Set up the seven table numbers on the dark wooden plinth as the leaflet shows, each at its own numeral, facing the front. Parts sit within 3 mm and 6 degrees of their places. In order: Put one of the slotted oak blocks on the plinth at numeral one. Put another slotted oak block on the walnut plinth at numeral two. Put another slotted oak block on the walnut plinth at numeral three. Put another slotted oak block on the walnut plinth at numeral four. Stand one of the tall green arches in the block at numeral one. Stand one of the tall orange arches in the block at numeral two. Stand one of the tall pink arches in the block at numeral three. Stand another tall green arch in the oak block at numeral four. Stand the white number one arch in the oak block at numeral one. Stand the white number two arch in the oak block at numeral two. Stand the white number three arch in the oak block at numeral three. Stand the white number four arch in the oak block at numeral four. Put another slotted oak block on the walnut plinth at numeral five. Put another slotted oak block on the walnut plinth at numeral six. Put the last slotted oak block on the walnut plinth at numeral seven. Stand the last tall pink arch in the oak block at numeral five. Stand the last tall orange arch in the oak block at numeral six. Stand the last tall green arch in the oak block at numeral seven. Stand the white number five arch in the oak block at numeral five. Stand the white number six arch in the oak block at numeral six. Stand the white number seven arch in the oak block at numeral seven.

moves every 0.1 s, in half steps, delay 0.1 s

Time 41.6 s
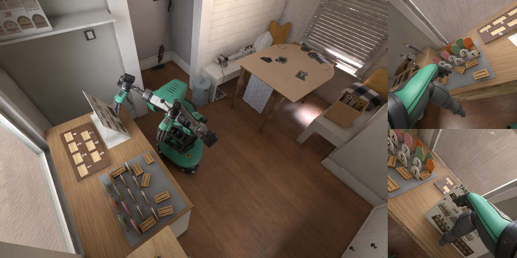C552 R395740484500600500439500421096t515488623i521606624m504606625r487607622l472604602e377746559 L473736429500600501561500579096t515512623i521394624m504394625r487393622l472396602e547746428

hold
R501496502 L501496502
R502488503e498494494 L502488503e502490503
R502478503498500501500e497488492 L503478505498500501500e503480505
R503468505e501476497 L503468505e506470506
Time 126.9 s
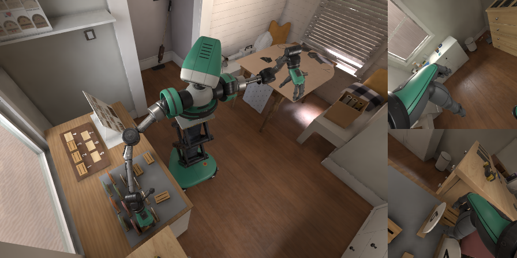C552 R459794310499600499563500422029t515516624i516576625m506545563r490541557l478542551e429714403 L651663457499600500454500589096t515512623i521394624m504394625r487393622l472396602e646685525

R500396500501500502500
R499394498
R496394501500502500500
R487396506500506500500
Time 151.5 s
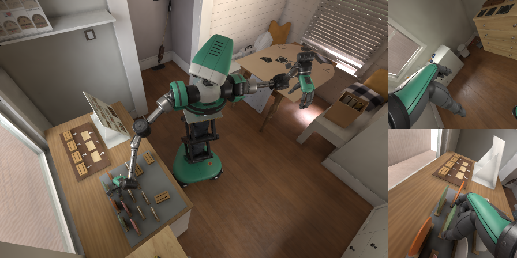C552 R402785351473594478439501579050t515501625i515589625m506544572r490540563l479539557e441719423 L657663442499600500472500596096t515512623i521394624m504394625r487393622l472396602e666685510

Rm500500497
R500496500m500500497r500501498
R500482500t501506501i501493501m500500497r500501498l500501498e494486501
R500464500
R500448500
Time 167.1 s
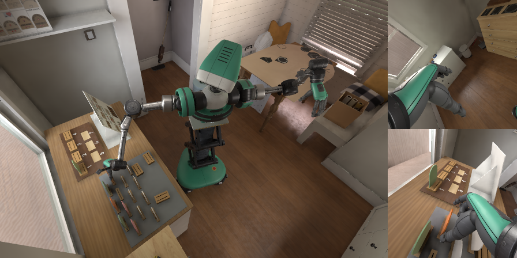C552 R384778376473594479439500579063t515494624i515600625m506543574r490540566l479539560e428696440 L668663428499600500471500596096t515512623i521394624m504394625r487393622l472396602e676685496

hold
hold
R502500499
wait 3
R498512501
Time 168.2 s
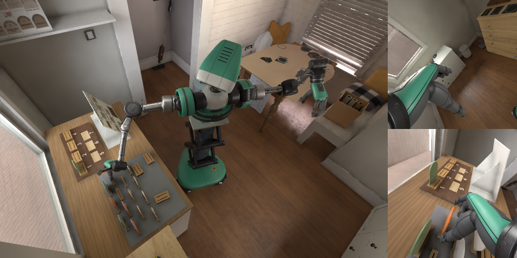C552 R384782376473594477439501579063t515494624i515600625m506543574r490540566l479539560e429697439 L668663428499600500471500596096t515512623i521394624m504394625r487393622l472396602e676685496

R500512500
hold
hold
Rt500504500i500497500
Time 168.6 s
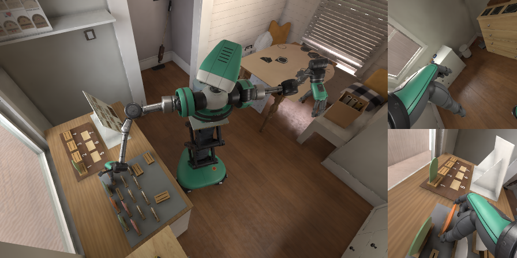C552 R384786376473594477439501579063t515494624i515600625m506543574r490540566l479539560e429699438 L668663428499600500471500596096t515512623i521394624m504394625r487393622l472396602e676685496

Rt500510500i500491500
Rt500503501i500497501
Rt500507501i500494501m500500498r500500498l500500498
Rt500504500i500497500m500500501r500500501l500499500
Rt500502499i500499499m500500501r500500501l500500501
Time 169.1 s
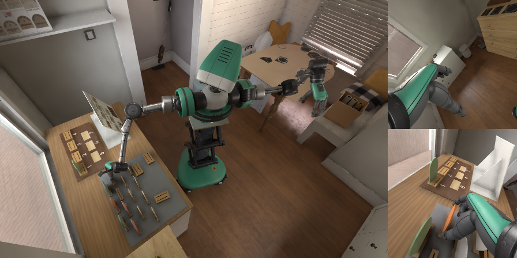C552 R384786376473594477439501579054t515500625i515594626m506543574r490540565l479539559e429699438 L668663428499600500471500596096t515512623i521394624m504394625r487393622l472396602e676685496

Rt500497499i500503499l500500501
Rt500502501i500498501m500500498r500500499l500501499
Rt500507501i500493501m500500497r500500497l501500497
Rm500500497l501500497
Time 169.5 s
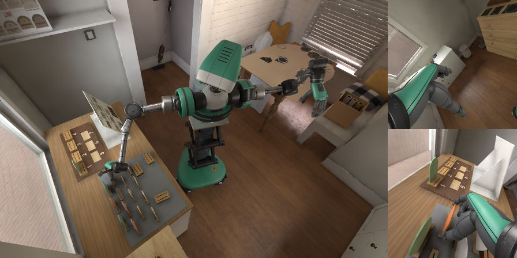C552 R384786376473594477439501579052t515501624i515593626m506543574r490540566l479539559e429699438 L668663428499600500471500596096t515512623i521394624m504394625r487393622l472396602e676685496

Rt500506500m500500497r500500497
Rm500500497r500500497l500500498
Rm500500497l500500498
R500498500m500500497r500501497l500501498
R500486500
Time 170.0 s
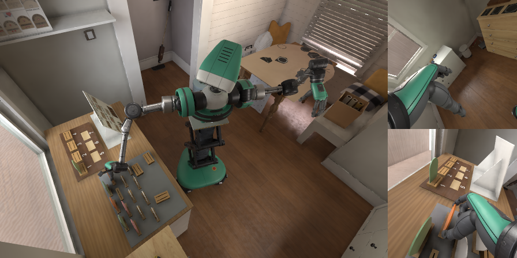C552 R384786376473594477439501579049t515504625i515591626m506544569r490540561l479539556e429699438 L668663428499600500471500596096t515512623i521394624m504394625r487393622l472396602e676685496

R498470501
R493458503
R486454507501502502500
R464456517502502504500
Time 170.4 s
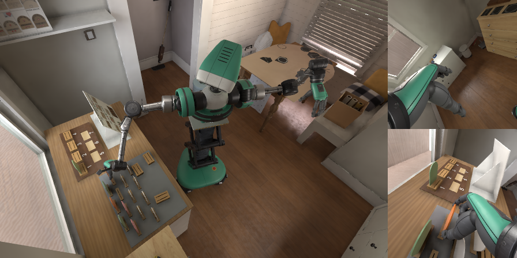C552 R383780377473594477439501579049t515504625i515591626m506544567r490541560l479540554e429696440 L668663428499600500471500596096t515512623i521394624m504394625r487393622l472396602e676685496

R442462526501500506500
R436470529501500506500
R446476526501500506500
R460482519501500506500
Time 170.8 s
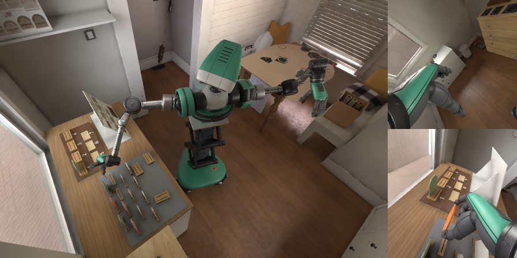C552 R373772382469593479439498580049t515504625i515591626m506544567r490541560l479540554e428692443 L668663428499600500471500596096t515512623i521394624m504394625r487393622l472396602e676685496

R475486512
R489494505501500502500
hold
R500500500
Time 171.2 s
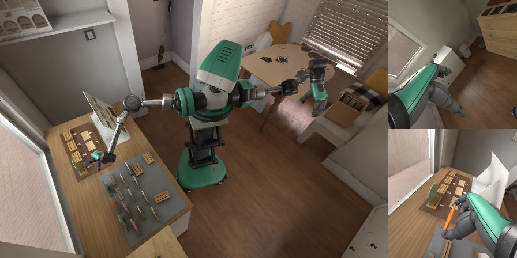C552 R367769385467592479440496580049t515504625i515591626m506544567r490541560l479540554e428691445 L668663428499600500471500596096t515512623i521394624m504394625r487393622l472396602e676685496

hold
hold
B497497500
B491492500
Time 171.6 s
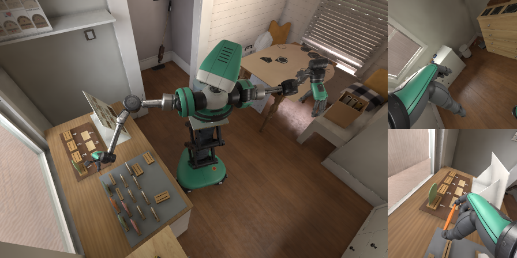C552 R367769385467592479440496580049t515504625i515591626m506544567r490541560l479540554e428691445 L668663428499600500471500596096t515512623i521394624m504394625r487393622l472396602e676685496

B484486501
B478480501
B474475500
B471472500
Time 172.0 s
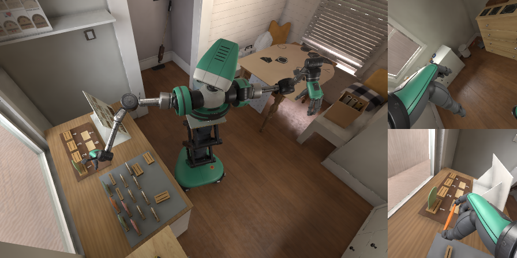C552 R360769388466592479439496579049t515504625i515591626m506544567r490541560l479540554e420691449 L662663432499600500471499596096t515512623i521394624m504394625r487393622l472396602e669685500

B468471501
B468471501
B469472501
B472474501
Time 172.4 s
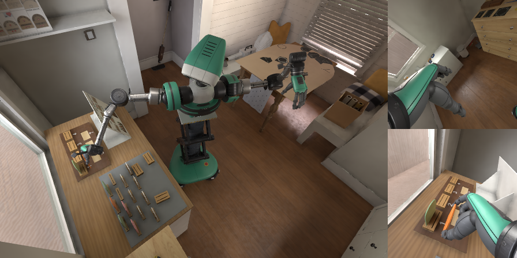C552 R343769398467592479439496579049t515504625i515591626m506544567r490541560l479540554e405691458 L645662442499600500471500596096t515512623i521394624m504394625r487393622l472396602e653685510

B476477500
B481482500
B486488500
B493494500
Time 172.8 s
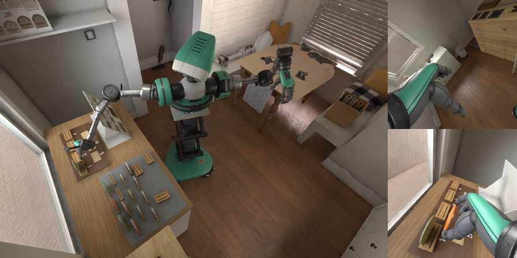C552 R330770405467592479439496579049t515504625i515591626m506544567r490541560l479540554e392691465 L632662450500600500471500596096t515512623i521394624m504394625r487393622l472396602e640685517

hold
hold
hold
hold
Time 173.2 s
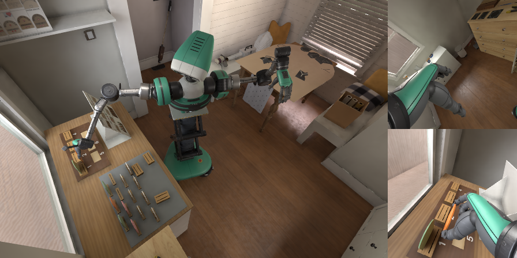C552 R329769406467592479439496579049t515504625i515591626m506544567r490541560l479540554e390691466 L631663451499600500471500596096t515512623i521394624m504394625r487393622l472396602e638685518

hold
hold
hold
hold
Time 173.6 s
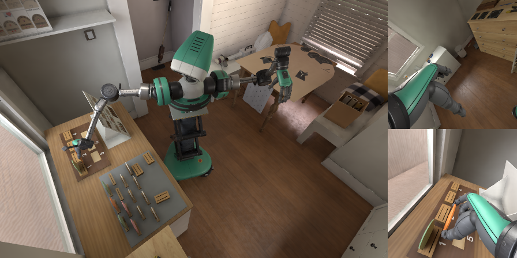C552 R329769406467592479439496579049t515504625i515591626m506544567r490541560l479540554e390691466 L630662451499600500471500596096t515512623i521394624m504394625r487393622l472396602e638685518

R486498507501500502500
R466500516502500504500
R445502529501500506500
R432504535502500508500
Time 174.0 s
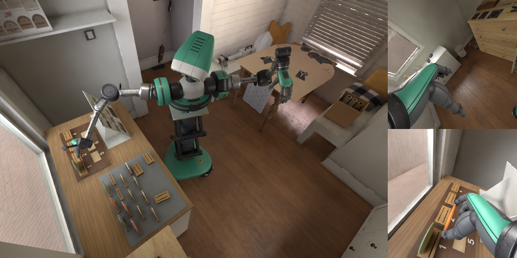C552 R326769407466592480439495579049t515504625i515591626m506544567r490541560l479540554e390691466 L631663451499600500471500596096t515512623i521394624m504394625r487393622l472396602e638685518

R434510534502500508500
R448520525501500506500
R471524514
R493524503
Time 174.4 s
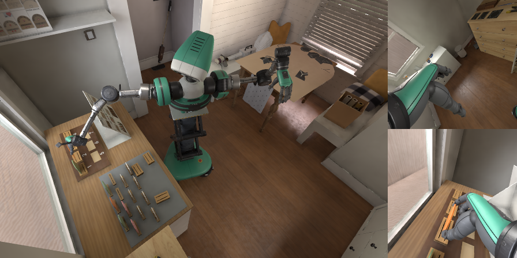C552 R313771414461590480439491579049t515504625i515591626m506544567r490541560l479540554e390693465 L631662451499600500471500596096t515512623i521394624m504394625r487393622l472396602e638685518

R501514502
R501504502
hold
R500500500
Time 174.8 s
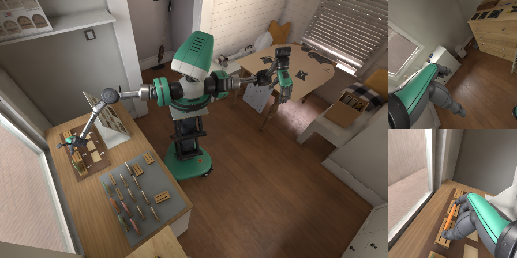C552 R311775415460590480440491579049t515504625i515591626m506544567r490541560l479540554e390695463 L631663451499600500471500596096t515512623i521394624m504394625r487393622l472396602e638685518

hold
hold
hold
hold
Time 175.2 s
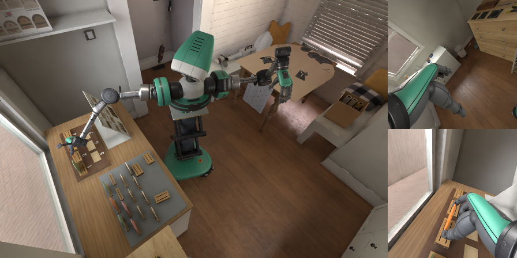C552 R311775415460590480440491579049t515504625i515591626m506544567r490541560l479540554e390695463 L631663451499600500471500596096t515512623i521394624m504394625r487393622l472396602e638685518

hold
R498498501
hold
hold
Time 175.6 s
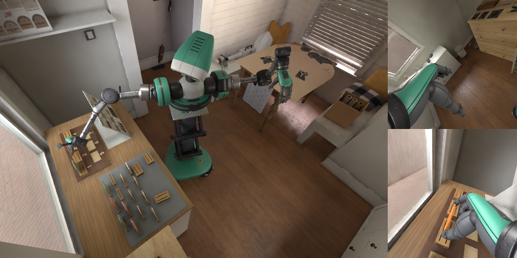C552 R311775415460590481440491579049t515504625i515591626m506544567r490541560l479540554e390695463 L631663451499600500471500596096t515512623i521394624m504394625r487393622l472396602e638685518

hold
R501502502499500503500
R503504501495500504500
R503506501
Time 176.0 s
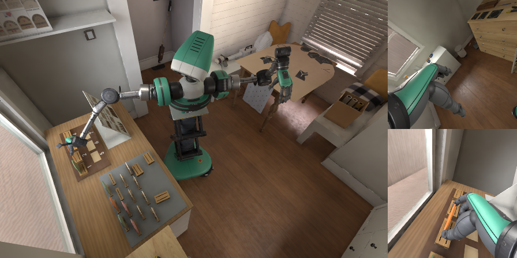C552 R311775415460589480440490579049t515504625i515591626m506544567r490541560l479540554e390695463 L631663451499600500471500596096t515512623i521394624m504394625r487393622l472396602e638685518

R503508501
R500510500
R500508500
R502508499
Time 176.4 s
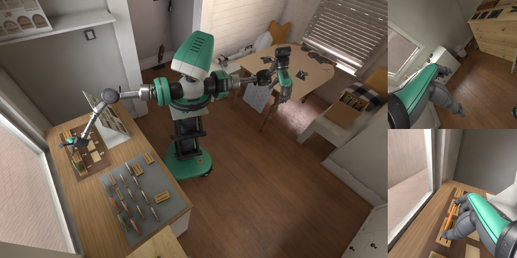C552 R311777415459589479440491579049t515504625i515591626m506544567r490541560l479540554e390695463 L631663451499600500471500596096t515512623i521394624m504394625r487393622l472396602e638685518

R503506496
R502504495
R504502494
R505500493
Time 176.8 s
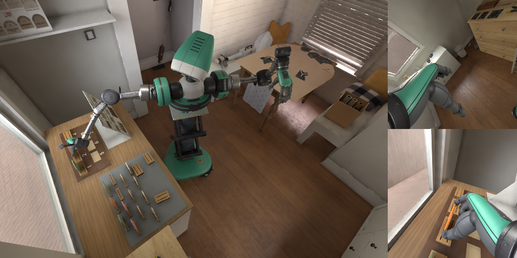C552 R311779414459589479440491579048t515504625i515591626m506544567r490541560l479540554e391696462 L631663451499600500471500596096t515512623i521394624m504394625r487393622l472396602e638685518

R505500491
R503500492
R500500496498500496500
R497500499498500492500
